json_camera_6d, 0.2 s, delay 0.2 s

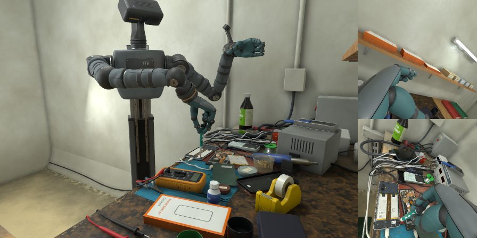R 83 38 839, 2 96 28, 90 -14 41, 2, tips 15 38 124, 24 56 126, 6 53 125, -10 42 58, -21 41 53. L 249 -271 885, -39 43 -81, -86 13 49, 96, tips 15 12 123, 21 -106 124, 4 -106 125, -13 -107 122, -28 -104 102. Camera 342, -1 -98 -22
{"right": {"position": [0.083, 0.038, 0.839], "rotation": [-0.432, -0.248, 0.867, 0.902, -0.142, 0.409], "gripper": 0.002, "thumb": [0.015, 0.038, 0.124], "index": [0.024, 0.056, 0.126], "middle": [0.006, 0.053, 0.125], "ring": [-0.010, 0.042, 0.058], "little": [-0.021, 0.041, 0.053]}, "left": {"position": [0.249, -0.271, 0.885], "rotation": [-0.320, -0.890, -0.323, -0.864, 0.134, 0.485], "gripper": 0.096, "thumb": [0.015, 0.012, 0.123], "index": [0.021, -0.106, 0.124], "middle": [0.004, -0.106, 0.125], "ring": [-0.013, -0.107, 0.122], "little": [-0.028, -0.104, 0.102]}}

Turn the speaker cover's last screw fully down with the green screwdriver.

{"right": {"position": [0.083, 0.034, 0.839], "rotation": [-0.431, -0.249, 0.867, 0.902, -0.140, 0.408], "gripper": 0.000, "thumb": [0.015, 0.046, 0.121], "index": [0.022, 0.050, 0.124], "middle": [0.006, 0.051, 0.124], "ring": [-0.010, 0.043, 0.056], "little": [-0.022, 0.041, 0.051]}, "left": {"position": [0.249, -0.271, 0.885], "rotation": [-0.320, -0.891, -0.323, -0.864, 0.135, 0.485], "gripper": 0.096, "thumb": [0.015, 0.012, 0.123], "index": [0.021, -0.106, 0.124], "middle": [0.004, -0.106, 0.125], "ring": [-0.013, -0.107, 0.122], "little": [-0.028, -0.104, 0.102]}}
